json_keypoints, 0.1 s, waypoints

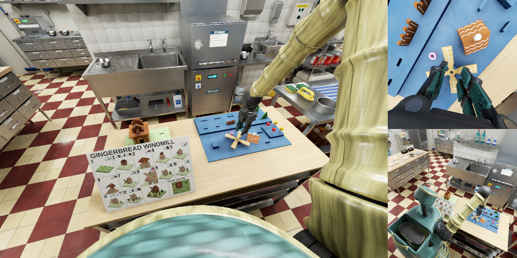R 684 -388 956, -1 0 -100, -91 -41 0, 32. Base. Head -8 45. Camera 131 -12 1565, 70 -10 -71, -14 -99 0
{"arm": {"points": [684.7, -388.3, 1076.1, 707.8, -377.2, 956.0, 660.4, -398.5, 956.2]}, "base": [0.0, 0.0, 0.000], "head": [-0.136, 0.788]}

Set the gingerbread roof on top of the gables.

{"arm": {"points": [686.1, -450.7, 1065.5, 709.9, -441.9, 945.3, 661.3, -460.3, 945.6]}, "head": [-0.138, 0.788]}
